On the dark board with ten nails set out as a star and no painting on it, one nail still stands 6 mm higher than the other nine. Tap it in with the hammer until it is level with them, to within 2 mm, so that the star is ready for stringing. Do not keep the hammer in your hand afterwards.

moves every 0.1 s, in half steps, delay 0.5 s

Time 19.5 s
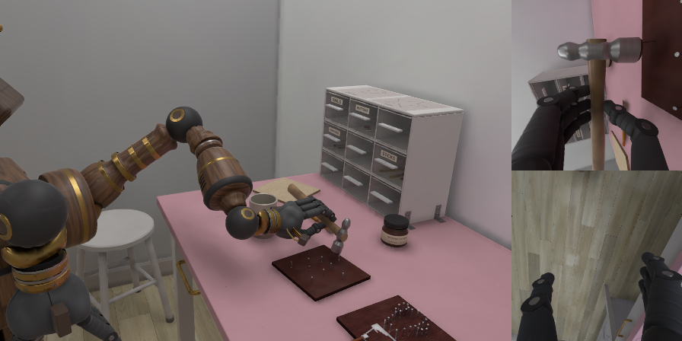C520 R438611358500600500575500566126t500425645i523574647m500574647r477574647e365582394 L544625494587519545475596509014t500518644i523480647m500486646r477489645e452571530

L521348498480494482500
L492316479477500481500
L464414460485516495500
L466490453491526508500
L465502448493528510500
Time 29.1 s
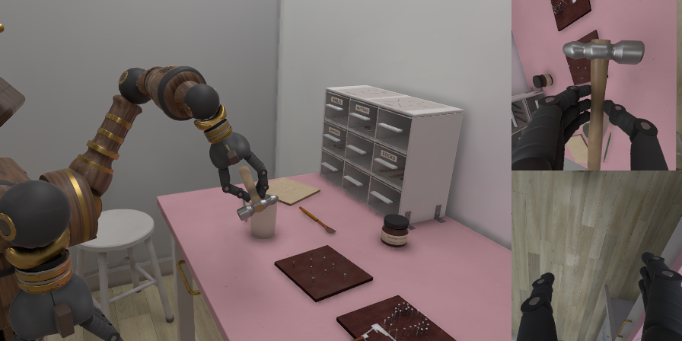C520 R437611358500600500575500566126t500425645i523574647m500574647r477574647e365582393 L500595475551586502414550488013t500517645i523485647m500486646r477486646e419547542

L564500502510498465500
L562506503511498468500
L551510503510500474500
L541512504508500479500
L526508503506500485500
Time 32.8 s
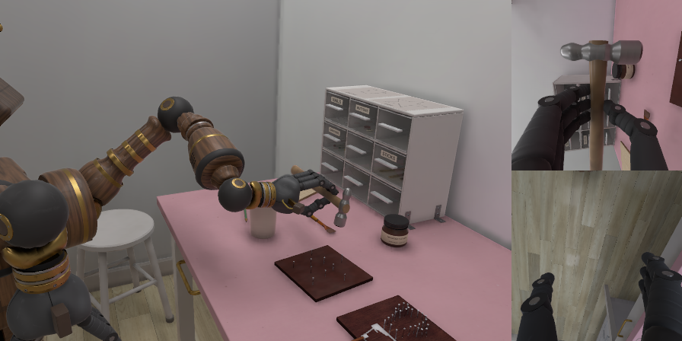C520 R437611357500600500575500566126t500425645i523574647m500574647r477574647e365582393 L542602488593514535485599501013t500517645i523484647m500486646r477486646e445564536

hold
L498496499
hold
hold
L510500522503490488500
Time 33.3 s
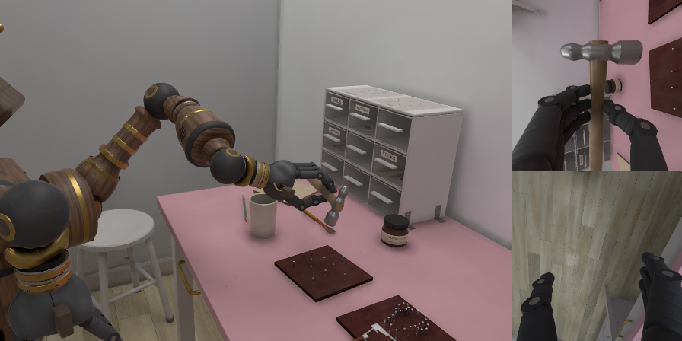C520 R437611357500600500575500566126t500425645i523574647m500574647r477574647e365582393 L539595476593532517468595497013t500517645i523484647m500486646r477486646e437556534

L519502541509480478500
L523504549510476474500
L525502551508476471500
L520500545507478475500
L515520536509484484500
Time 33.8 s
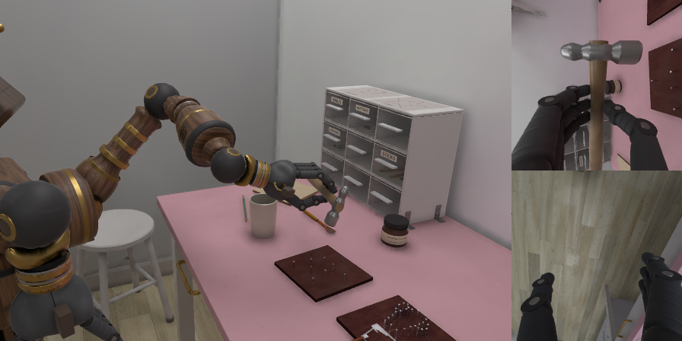C520 R437611358500600500575500566126t500425645i523574647m500574647r477574647e365582393 L539595475593532517468595497013t500517645i523484647m500486646r477486646e437556534

L505622518518498511500
L499724504525510536500
L495616503511506520500
L488398505489494482500t500471484i500521491r500516494
L487318502482490470500i500526489r500512496
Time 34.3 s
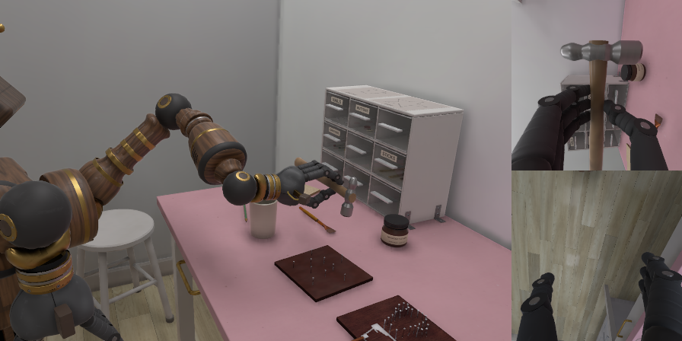C520 R437611358500600500575500566126t500425645i523574647m500574647r477574647e365582393 L545596489592508538491600501013t500517645i523484647m500486646r477486646e445563533

L499364498488494478500i500520491r500515494
L512506495501500502500
L511668497516510530500
L499696502519512535500
L490508505500500500500
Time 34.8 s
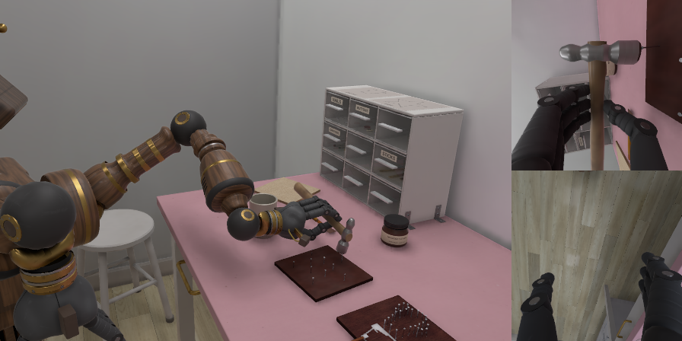C520 R438611358499600500575500566126t500425645i523574647m500574647r477574647e365582393 L546615491591510539485598509013t500517645i523484647m500486646r477487646e451572535

L485336502483492472500i500527489r500512495
L494330498485492473500t500471485i500520491r500516493
L507426498
L513592498510504515500
L504720499522512538500
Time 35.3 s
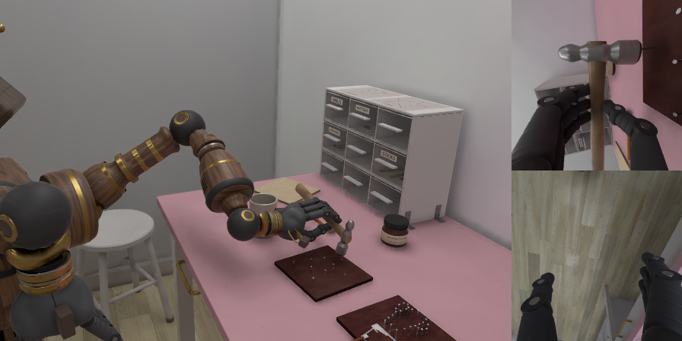C520 R438611358500600500575500566126t500425645i523574647m500574647r477574647e365582393 L547625491591515538479597513014t500517644i523480648m500485647r477488646e453575534

L493616502511506520500
L486396504489494482500
L487318502482490470500i500526490r500512496
L501366498488494478500t500470484i500520492r500515494
L513508498502500501500
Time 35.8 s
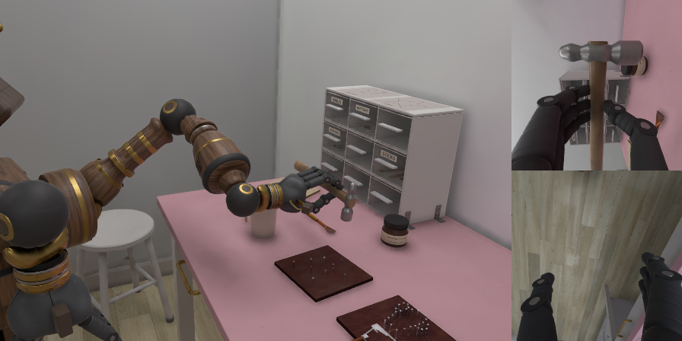C520 R437611357500600500575500566126t500425645i523574647m500574647r477574647e365582393 L546601491591505541492600505013t500517644i523484647m500486646r477486646e449569533

L511668497517510528500
L500696500519512535500
L490510505501500502500
L480354496485494479500t500471485i500526489r500512496
L478362477482504491500i500520491r500516494
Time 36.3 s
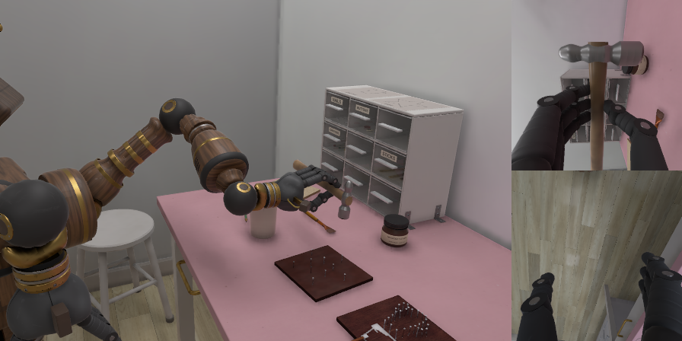C520 R436610357500600500575500566126t500425645i523574647m500574647r477574647e365582393 L545598491591504541494600503013t500517645i523484647m500486646r477487646e447566533

L479430458484516512500
L485462452486520521500
L484464449487522521500
L482464455489518518500
L485472466490514512500
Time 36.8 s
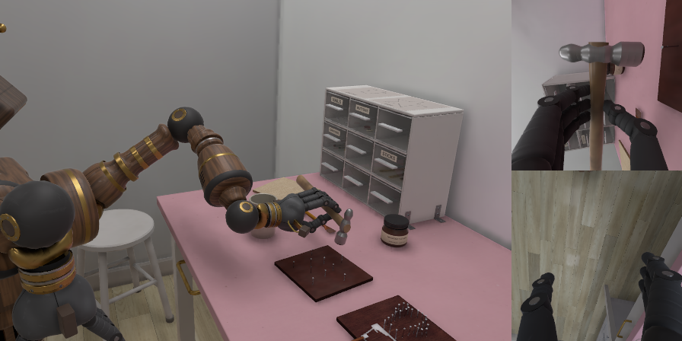C520 R438611358500600500575500566126t500425645i523574647m500574647r477574647e365582393 L546615491591511539484598509013t500517645i523484647m500486646r477486646e449570535

L494488484494508507500
hold
hold
hold
L508500521506488487500
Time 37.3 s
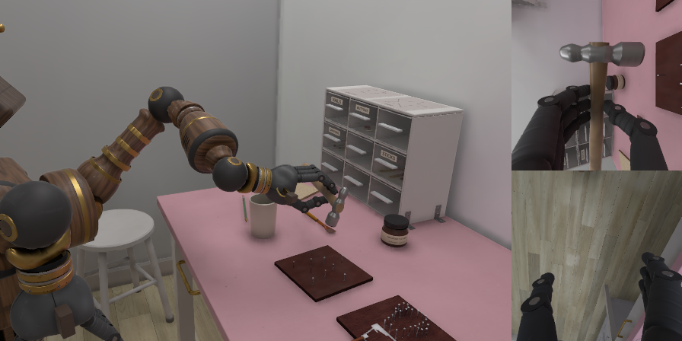C520 R437611357500600500575500566126t500425645i523574647m500574647r477574647e365582393 L540597478594529521471596498013t500517645i523484647m500486646r477486646e438557534

L521504542510476474500
L528508548511472468500
L527506550511470468500
L521504544508474471500
L515524534510482480500
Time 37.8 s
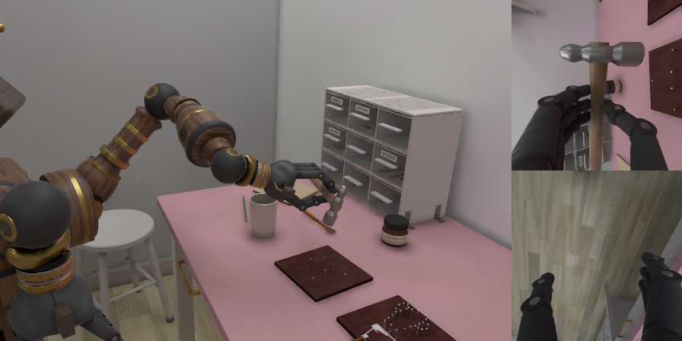C520 R437611358500600500575500566126t500425645i523574647m500574647r477574647e365582393 L539595475593532517468595497013t500517645i523484647m500486646r477486646e437556534

L509628519517496513500
L501724504523508544500
L485590500509504517500
L471368498490492470500
L484318497486492463500i500524490m500519491r500514494
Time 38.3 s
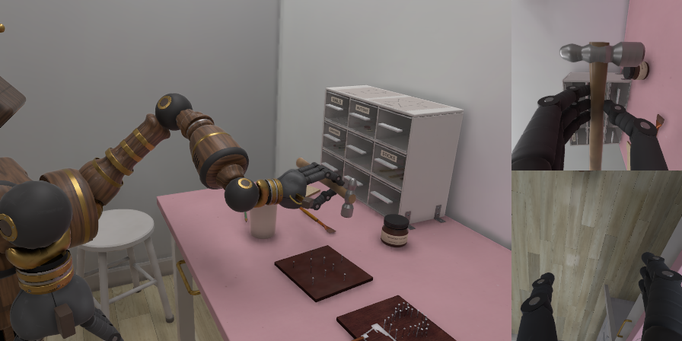C520 R437611357500600500575500566126t500425645i523574647m500574647r477574647e365582393 L546597488591504542495600502013t500517645i523484647m500486646r477486646e446563528

L512392501489496480500i500520492m500518492r500515493
L524562503502502515500
L515716500518510547500
L492634500515508527500
L471400498495496476500
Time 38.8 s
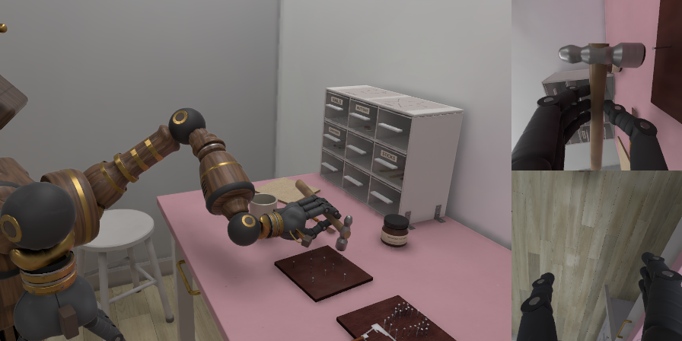C520 R438611358499600500575500566126t500425645i523574647m500574647r477574647e365582393 L545612491589503545491599510013t500517645i523484646m500486646r477487646e451568528

L463322485484498470500i500526488r500512495
L472384469484512499500t500470484i500519492m500517492r500515494
L487456459485524523500
L493474454485528531500
L488472455485526529500
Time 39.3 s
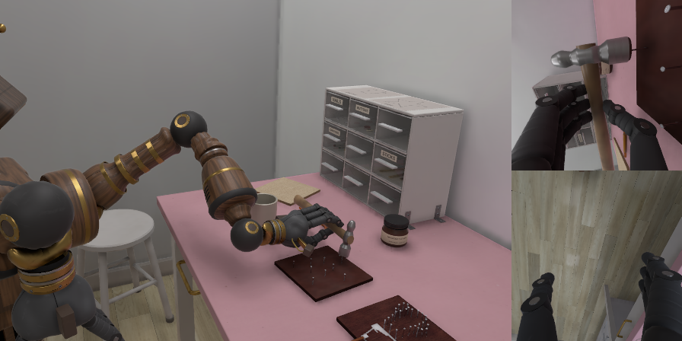C520 R438611358500600500575500566126t500425645i523574647m500574647r477574647e365582393 L547625491590511543482597514014t500517645i523481648m500485647r477488645e454572527

L487472461487522523500
L491482474490516514500
hold
hold
L500498500500500500500
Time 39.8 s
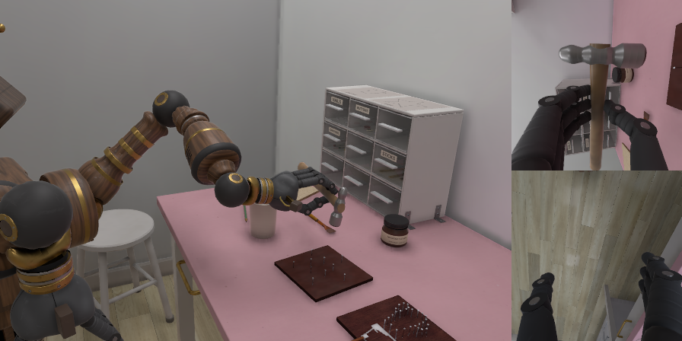C520 R438611358500600500575500566126t500425645i523574647m500574647r477574647e365582393 L541599482594519529480598501013t500517645i523485647m500486646r477487646e441559532

hold
L498496501
hold
L494496500499500504500
L482492499498500508500
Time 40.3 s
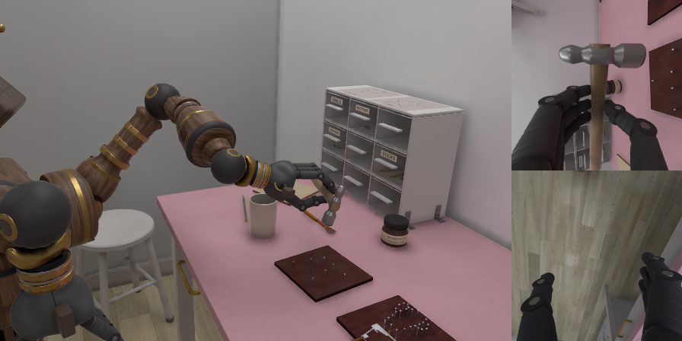C520 R437611358500600500575500566126t500425645i523574647m500574647r477574647e365582393 L539596476593532517468595497013t500517645i523485647m500486646r477487646e437556534

L467488499495500515500
L452488499493500525500
L442492498491500531500
L436494498490502535500
L434494499489502536500
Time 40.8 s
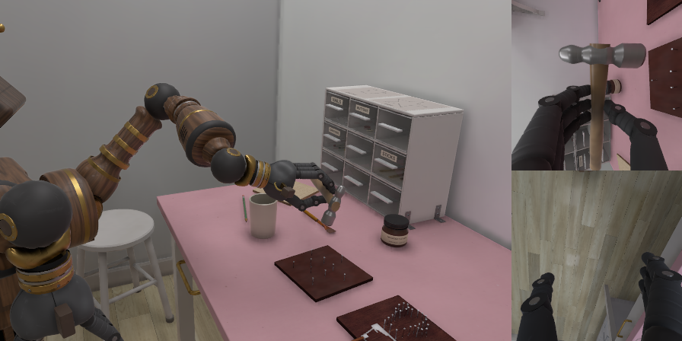C520 R437611358500600500575500566126t500425645i523574647m500574647r477574647e365582393 L539596476593533517467594497013t500517645i523485647m500486646r477487646e437556534

L432490503491502539500
L431486509491504539500
L428482510492506541500
L427486508491508543500
L430490498488510542500
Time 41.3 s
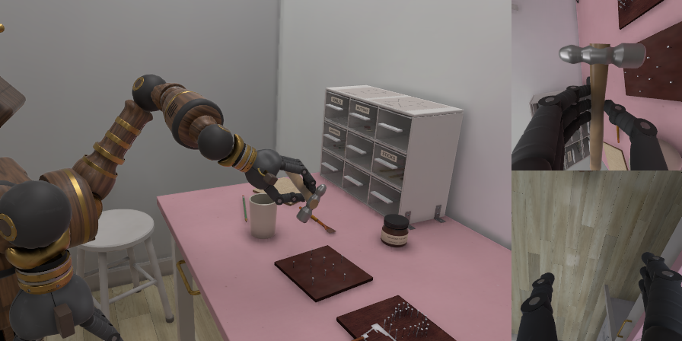C520 R437611357500600500575500566126t500425645i523574647m500574647r477574647e365582393 L525594475582555513445583492013t500517645i523485647m500486646r477487646e428550536

L434496489483506543500
L439504480481500542500
L448516472484492541500
L457528471486482540500
L467542471491474537500
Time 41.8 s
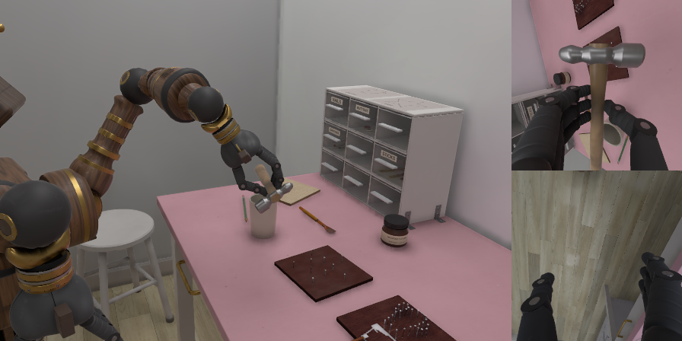C520 R437611358500600500575500566126t500425645i523574647m500574647r477574647e365582393 L505592476556583504418556489013t500517645i523485647m500486646r477487646e419547541

L476554476497468532500
L482570482505468524500
L489590488513472518500
L496602493511482512500
L499608498
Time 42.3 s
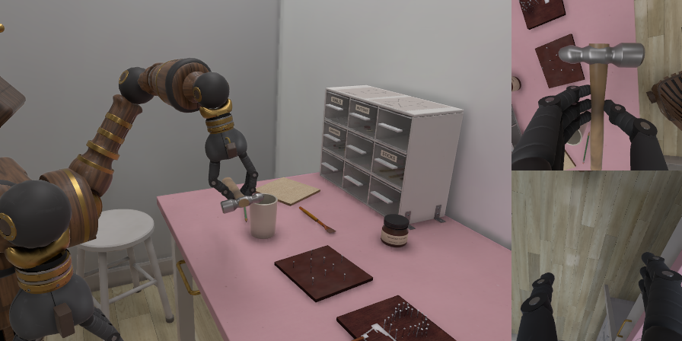C520 R437611358500600500575500566126t500425645i523574647m500574647r477574647e365582393 L489596470520597491404518480013t500517645i523485647m500486646r477487646e420547539

L499590502
L498558501
L498532499
L498518499500500500500t500470483i500520491m500517493r500514495
L499514502
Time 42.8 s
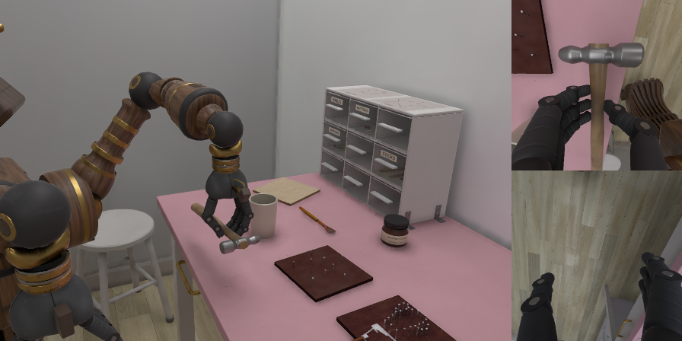C520 R437611357500600500575500566126t500425645i523574647m500574647r477574647e365582393 L484618465500600500410500456013t500517645i523484647m500486646r477487646e430550532

L499514502
L498514499
L498512499
L500510500
L500510500
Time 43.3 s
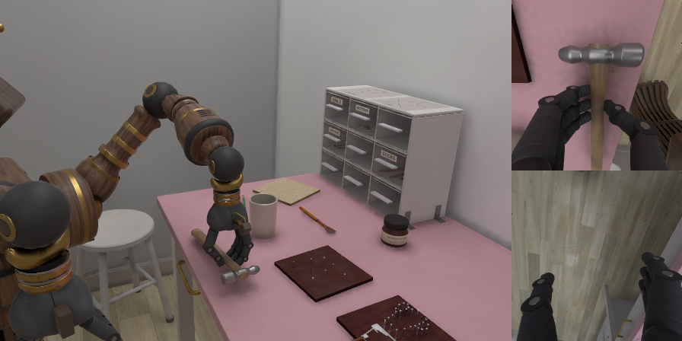C520 R437611357500600500575500566126t500425645i523574647m500574647r477574647e365582393 L484634465500600500411500455013t500517645i523484647m500486646r477487646e436556534

L500506500
hold
hold
hold
Lt500471484m500516493r500513495
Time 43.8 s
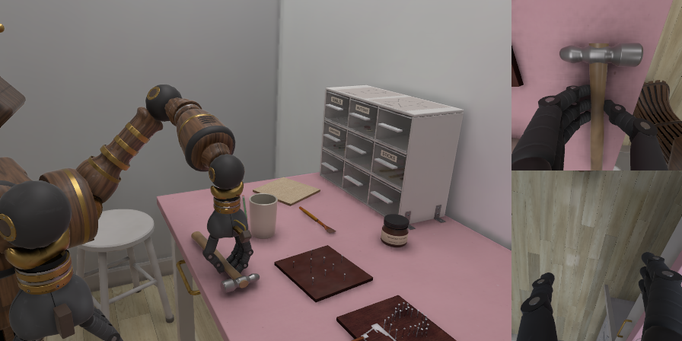C520 R437611357500600500575500566126t500425645i523574647m500574647r477574647e365582393 L484639465500600500410500455013t500517645i523484647m500486646r477487646e438557534

L499500502t500485494i500510496m500508497r500506498
Lt500501500i500499500m500500501r500500501
Lt500502500i500498500m500498500r500498500
Lt500502500i500497500m500497500r500497500
Lt500503500i500496500m500497500r500496500
Lt500503500m500497500r500497500
Li500496500
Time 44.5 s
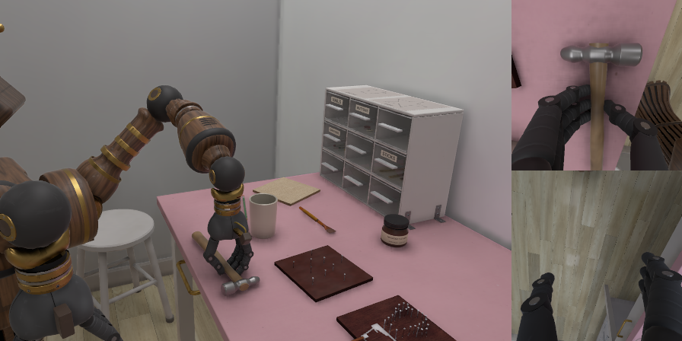C520 R437611357500600500575500566126t500425645i523574647m500574647r477574647e365582393 L484640466500600500410500455014t500518645i523484647m500486646r477486646e439558534

Lt500501500
Li500497500
hold
hold
hold
hold
